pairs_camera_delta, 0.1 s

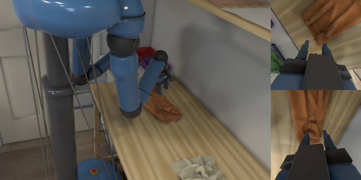R 153 -1 1471, 12 73 67, 69 -55 47, 47. L -6 -82 1627, 18 77 61, -32 63 -71, 47. Base. Camera 1665, 7 -85 -52

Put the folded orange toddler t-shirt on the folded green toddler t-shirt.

R: position x=-3 y=-7 z=+14 rotation rx=-1.0 ry=-4.5 rz=-2.8 | L: position x=-1 y=+0 z=+0 rotation rx=-1.0 ry=-2.5 rz=-2.1 | base forward=+0 left=+0 turn_left=+0.0
